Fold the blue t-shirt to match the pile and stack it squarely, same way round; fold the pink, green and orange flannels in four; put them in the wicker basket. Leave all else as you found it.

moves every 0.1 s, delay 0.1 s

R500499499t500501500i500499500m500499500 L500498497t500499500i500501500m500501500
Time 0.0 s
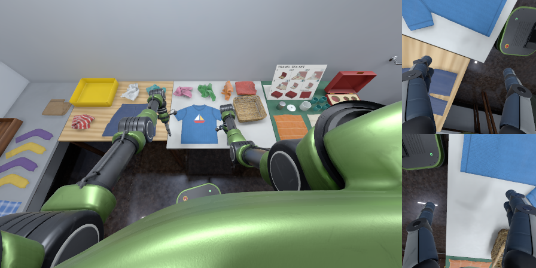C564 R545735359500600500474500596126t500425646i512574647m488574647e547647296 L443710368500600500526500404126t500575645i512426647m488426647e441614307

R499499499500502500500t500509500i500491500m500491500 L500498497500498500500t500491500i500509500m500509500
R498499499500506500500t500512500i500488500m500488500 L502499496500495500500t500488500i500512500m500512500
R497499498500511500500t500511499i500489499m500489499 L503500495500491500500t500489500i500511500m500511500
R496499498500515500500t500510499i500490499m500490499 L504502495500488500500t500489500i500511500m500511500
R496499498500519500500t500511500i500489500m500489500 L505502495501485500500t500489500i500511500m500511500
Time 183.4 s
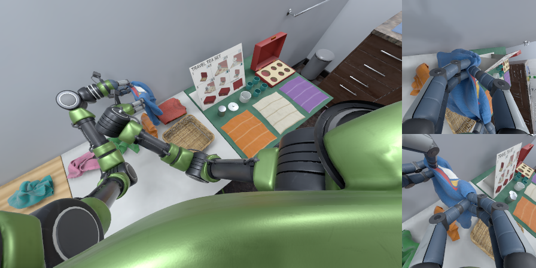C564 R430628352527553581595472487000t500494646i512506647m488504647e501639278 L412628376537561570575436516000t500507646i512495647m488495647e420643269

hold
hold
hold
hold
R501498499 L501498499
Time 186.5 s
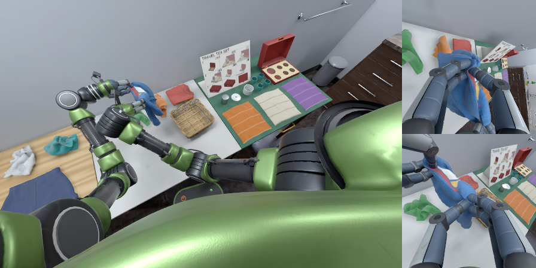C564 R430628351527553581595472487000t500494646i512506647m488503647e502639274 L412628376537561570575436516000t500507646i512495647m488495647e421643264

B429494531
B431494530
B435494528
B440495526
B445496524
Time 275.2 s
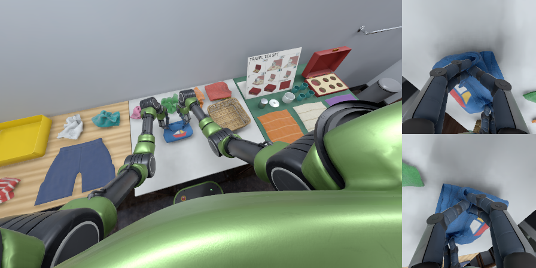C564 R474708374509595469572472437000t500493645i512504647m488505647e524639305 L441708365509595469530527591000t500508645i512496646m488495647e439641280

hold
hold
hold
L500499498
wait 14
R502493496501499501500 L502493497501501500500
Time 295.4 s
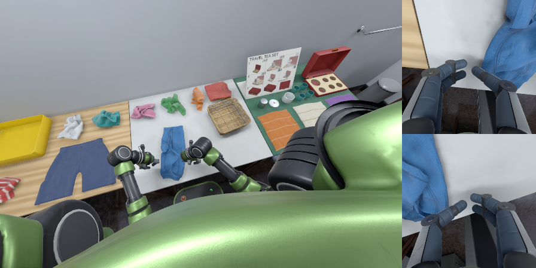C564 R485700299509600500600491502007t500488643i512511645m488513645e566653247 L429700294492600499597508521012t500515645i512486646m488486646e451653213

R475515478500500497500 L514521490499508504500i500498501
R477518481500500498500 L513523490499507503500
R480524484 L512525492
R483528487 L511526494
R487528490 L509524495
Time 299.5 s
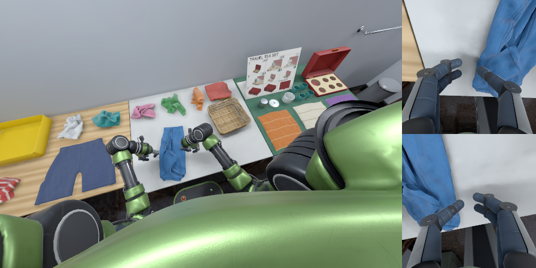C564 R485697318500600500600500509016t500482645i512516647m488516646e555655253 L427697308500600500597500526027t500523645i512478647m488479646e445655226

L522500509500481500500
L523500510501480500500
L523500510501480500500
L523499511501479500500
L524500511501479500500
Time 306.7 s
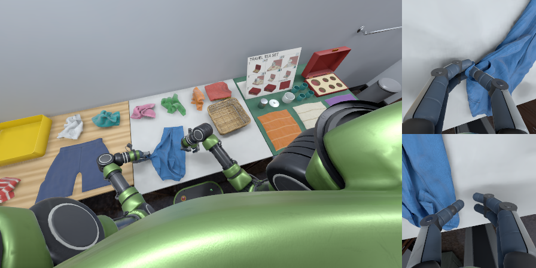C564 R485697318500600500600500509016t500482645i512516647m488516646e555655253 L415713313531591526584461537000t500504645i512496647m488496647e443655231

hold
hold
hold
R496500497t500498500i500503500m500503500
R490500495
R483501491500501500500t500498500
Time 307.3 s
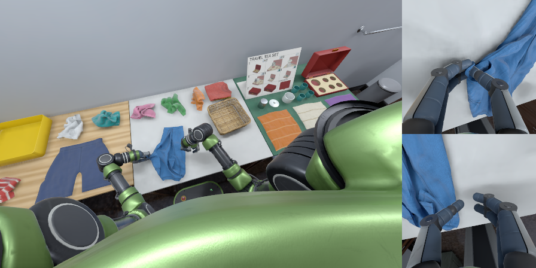C564 R484697318500600500600500509019t500481645i512517647m488517646e555655253 L415713313531591526584461537000t500504645i512496647m488496647e443655231

R477502489
R473503487500502500500
R471504486
R470505486500502501500
R469507486500502501500
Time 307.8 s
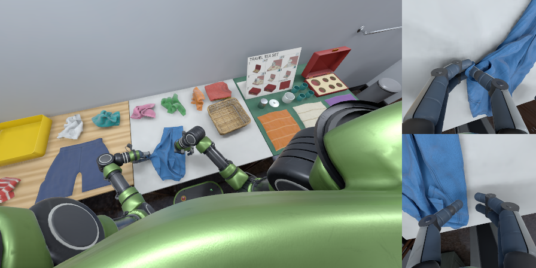C564 R474699313501600500600499507021t500480645i512518647m488519646e553655257 L415713313531591526584461537000t500504645i512496647m488496647e443655231

R468509486500503501500
R466511486
R468514487500502500500
R473516489500502500500
R483519493
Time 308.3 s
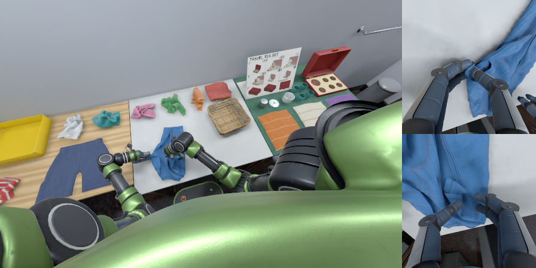C564 R460703308501600500600500504021t500480645i512518647m488519646e548655261 L415713313531591526584461537000t500504645i512496647m488496647e443655231

R492521496
R498521498501501501500
R501519499
R501513499
hold
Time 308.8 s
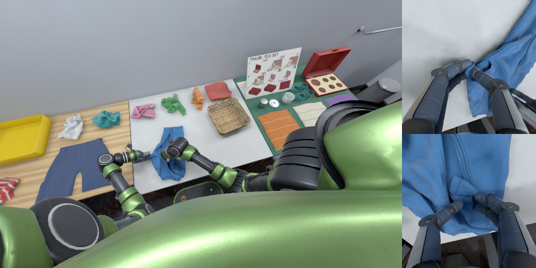C564 R457712307500600500600500502021t500480645i512518647m488519646e548655261 L415713313531591526584461537000t500504645i512496647m488496647e443655231

L501499500
hold
hold
R500499499t500505500i500495500m500496500
R499499499
Rt500505500i500495500m500496500
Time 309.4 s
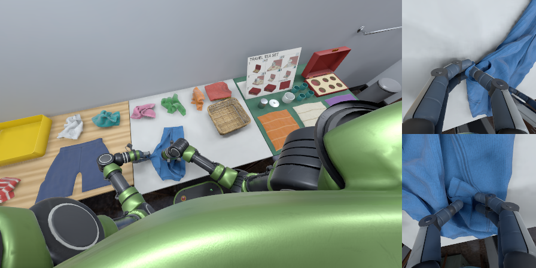C564 R457713307500600500600500502017t500482645i512516647m488517646e548655261 L415713313531591526584461537000t500504645i512496647m488496647e443655231

R498499500t500505500i500494500m500495500
Rt500505500i500494500
R498500500t500505500i500494500m500495500
R499500499t500505500i500494500m500495500
R499500499t500505500i500494499m500495500
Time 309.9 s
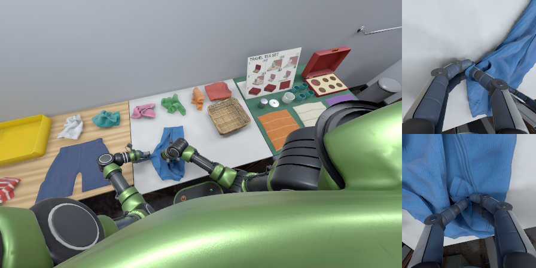C564 R456713307500600500600500502003t500490646i512509647m488511647e547655262 L415713313531591526584461537000t500504645i512496647m488496647e443655231

Rt500505500i500494499m500495500
Rt500505500i500494500m500495500
Rt500506499i500494499m500495500
R500499499t500502499m500494500
R501497499t500508497i500492497m500495498
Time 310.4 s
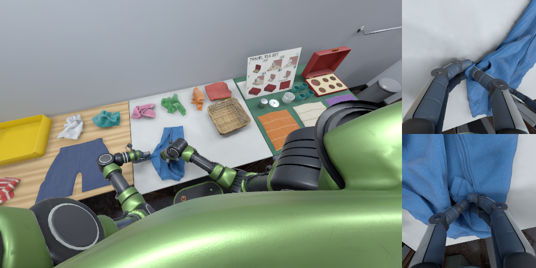C564 R456713307500600500600500502000t500492647i512506649m488506648e547655262 L415713313531591526584461537000t500504645i512496647m488496647e443655231

R501495500t500519490i500484492m500487493
R502493500t500529483i500477487m500480488
R502491500t500531480i500474485m500477487
R503489500
R503488500t500529481
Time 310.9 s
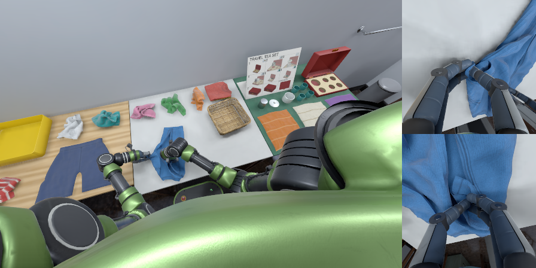C564 R456711307500600500600500502000t500494646i512504648m488505647e547655261 L415713313531591526584461537000t500504645i512496647m488496647e443655231

R503488500
R503489500
R503491500
R502492500
hold
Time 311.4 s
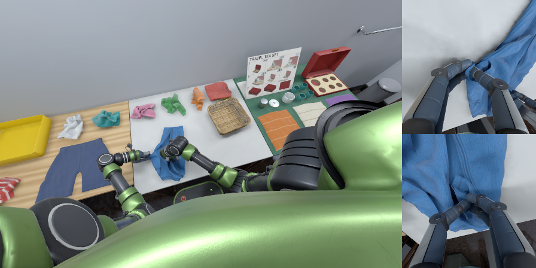C564 R457706307500600500600500502000t500494646i512504648m488504647e547655261 L415713313531591526584461537000t500504645i512496647m488496647e443655231

hold
hold
hold
R503494500
R506487500500499500500
R511479501
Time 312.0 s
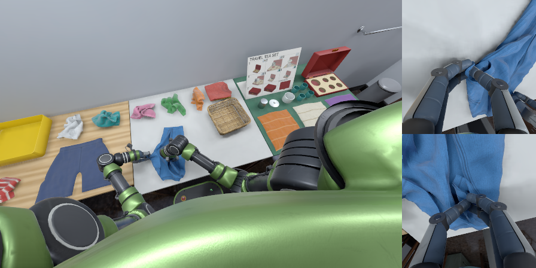C564 R457705307500600500600500502000t500494646i512504648m488504647e548655261 L415713313531591526584461537000t500504645i512496647m488496647e443655231

R515475503500498500500
R519473504500498500500
R522474505500498500500
R526478505499498501500
R530482506499497501500
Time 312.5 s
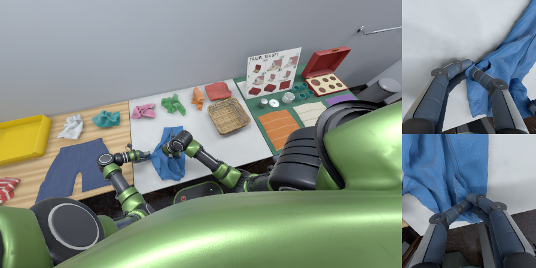C564 R464694309500600500600500505000t500494646i512504648m488504647e551655259 L415713313531591526584461537000t500504645i512496647m488496647e443655231

R533486507499497502500
R536489508499498503500 L500498500
R537492509499498503500
R537495509499498503500 L500498500
R536500510500497503500 L501498500
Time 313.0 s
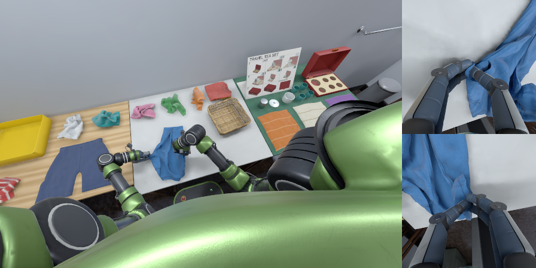C564 R478689312496600499600504508000t500495646i512504648m488505647e556655253 L415713313531591526584461537000t500504645i512496647m488496647e443655231

R536505510500497502500 L501497500
R535510511500497502500 L500497501
R534513511499497502500 L500497501
R533516512499497503500
R531518512499497503500 L500498501
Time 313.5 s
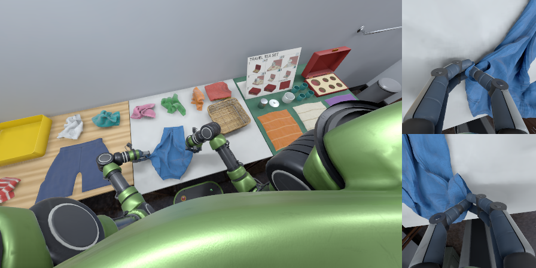C564 R492692317492600497599509513000t500495646i512504647m488505647e557654247 L415712314531591526584461537000t500504645i512496647m488496647e443655231

R530519512500497504500 L500498501
R528521512500497504500 L500497501
R527523513500496504500 L500498501
R525525513499496504500 L500498502
R522525512499496504500 L500499502
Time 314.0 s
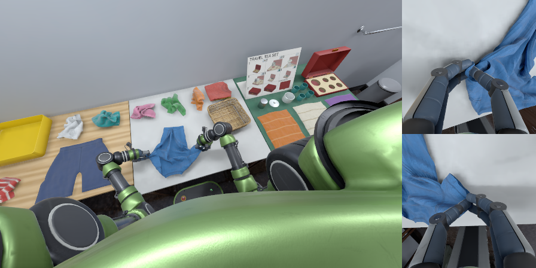C564 R504701322486599496597515517000t500495646i512503647m488505647e554654245 L415711314531591526584461537000t500504645i512496647m488496647e442655232

R519524510500496504500 L500500502
R516521507500497504500
R511517505500497503500 L499500501
R507511503 L500500500
R503505501
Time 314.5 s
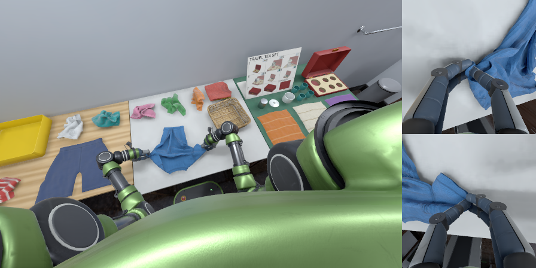C564 R511711326480598494595521522000t500495646i512503647m488505647e552654248 L415711315531591526584461537000t500504645i512496647m488496647e442655232

hold
hold
hold
R501505499t500528482i500476487m500479488 L500503499t500473482i500523487
R501509499t500519488i500485491m500486492 L500506499t500482488i500515491m500514492
R502509500t500502496i500500497m500500497 L499506499t500499496i500500497m500500497
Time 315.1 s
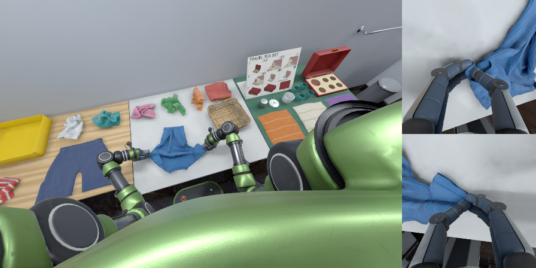C564 R511713326480598494595521522000t500495646i512503647m488505647e552654248 L415712315531591526584461537000t500504645i512496647m488496647e442655232

Rt500490500i500511499m500510500 L498503499t500511500i500489499m500490500
R503501500t500488501i500513500m500512501 L497500499t500513501i500487500m500487501
R504498500t500487501i500512500m500511501 L496498498t500513502i500487501m500488501
R505497500t500495500i500506500m500505500 L496497498t500506501i500494501m500495501
R506494501t500499500i500501500m500501500 L496495498t500501500i500499500m500499500
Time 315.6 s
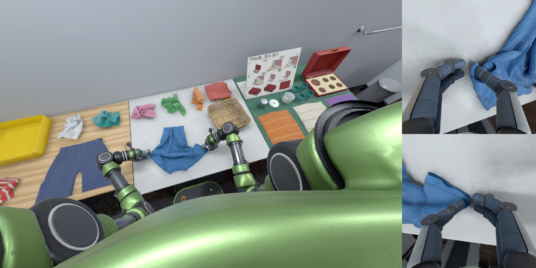C564 R513714326480598494595521522018t500482645i512517646m488517646e551654248 L413713315531591526584461537018t500518645i512483646m488483647e441655233

R505488501501501499500 L496489499499501502500i500501500
R503481502501501497500 L497482500497502504500
R501473503501501495500 L497474502496503507500t500499500
R498470506502501493500 L499471505495503509500
R492471512502502493500 L502472512494504510500
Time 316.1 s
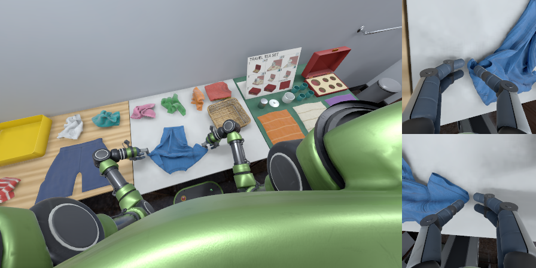C564 R514706328485599496596516521017t500482645i512516646m488516647e551655249 L412705315525594522587468536017t500517645i512484646m488483647e441655233

R485475518502502493500 L506476520494505511500
R476480526501503494500 L510480531495506511500
R468483533501503494500 L514483539495506511500
R462487537502503494500 L518486545496506511500
R459489538502502494500 L521489547496506511500
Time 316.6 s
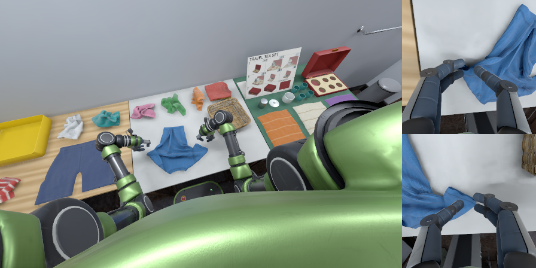C564 R504697339495600498598505518017t500482645i512516646m488516647e549655262 L415697328511599513594486531016t500517645i512484646m488483647e437654242

R459493536502502494500 L522493545496506510500
R459497534502502494500 L522496542495506509500
R459502533502502495500 L522501541495506508500
R458506534502502495500 L523506540495507508500
R458510533501502495500 L523511540496507507500
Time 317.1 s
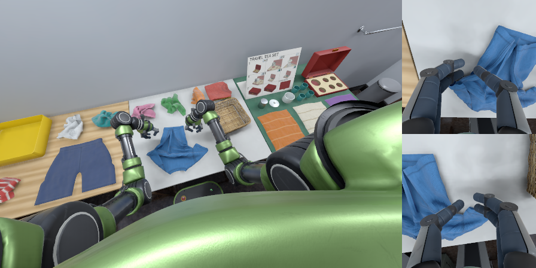C564 R487697354504600500599496515017t500482645i512516646m488516647e540652280 L424697346498600505597501523016t500517645i512484646m488483647e435651258

R459514531501502495500 L523515538496507507500
R464518526501502495500 L521518533496506507500
R470521521502501495500 L518521528496506507500
R478526514 L513525520
R485529508501500498500 L509529513499503502500
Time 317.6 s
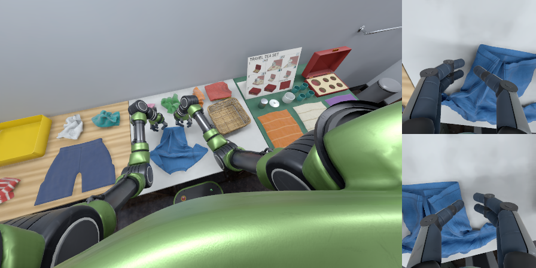C564 R472705365512599501598488513017t500482645i512516646m488516647e529646293 L432705359489599499598512513016t500517645i512484646m488483647e436645272

R492530504 L506529507500501501500
R496526501 L503526503
R499517500 L502517502
hold
R500502499
